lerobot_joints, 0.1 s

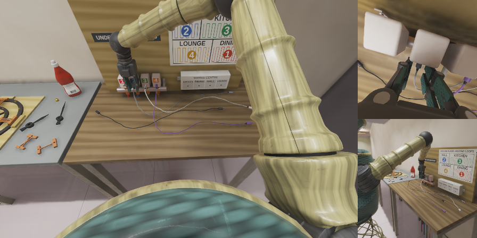R joints 120 6 49 82 -51 -63 64, 812 88 112, 1 0 -100, -17 -99 0, 30. Torso joints 600. Base. Head -12 49. Camera 126 -17 595, 64 -14 -76, -22 -98 0
{"j1.pos": 120.2, "j2.pos": 6.4, "j3.pos": 48.9, "j4.pos": 81.9, "j5.pos": -50.7, "j6.pos": -63.1, "j7.pos": 64.2, "grip.pos": 27, "t1.pos": 600.3, "forward.pos": 0.0, "left.pos": 0.0, "turn_left.pos": 0.0, "pan.pos": -12.4, "tilt.pos": 49.3}

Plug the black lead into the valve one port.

{"j1.pos": 121.1, "j2.pos": 6.4, "j3.pos": 49.0, "j4.pos": 82.6, "j5.pos": -50.3, "j6.pos": -63.2, "j7.pos": 64.6, "grip.pos": 27, "t1.pos": 600.4, "forward.pos": 0.0, "left.pos": 0.0, "turn_left.pos": 0.0, "pan.pos": -12.3, "tilt.pos": 49.3}
